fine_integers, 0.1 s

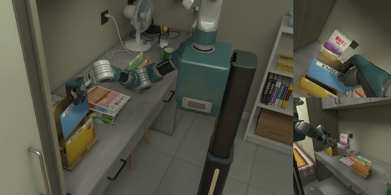R 531 73 1049, 15 -2 -99, 98 -13 15, 0, tips 14 39 125, 24 52 126, 6 54 125, -10 43 57, -22 41 52. Base. Camera -4 965 1808, 20 -79 -58, -96 -28 6
53119,7278,104889,22768,19858,1555,0,1442,3850,12452,2385,5218,12607,568,5351,12532,-1040,4272,5680,-2183,4146,5157,0,0,0

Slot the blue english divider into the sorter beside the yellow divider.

53316,7173,103450,23057,19727,1749,0,1500,4629,12221,2297,4876,12494,628,5098,12387,-1059,4299,5670,-2120,4071,5211,3,2,0
